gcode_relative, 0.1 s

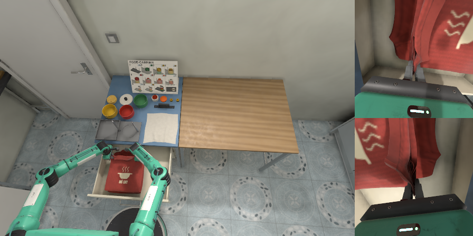R 633 -87 100, -7 0 -100, 100 1 -7, 7. L 636 156 103, -6 -1 -100, -100 -1 6, 7. Base. Camera 241 -475 1625, 45 6 -89, 5 -100 -5

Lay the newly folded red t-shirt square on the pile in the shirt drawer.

T1 G91 G1 X1.8 Y-0.1 Z-5.0 A0.0 B-1.3 C0.0 S5.8
T2 G91 G1 X1.7 Y-0.1 Z-4.9 A0.2 B-1.4 C0.0 S7.2
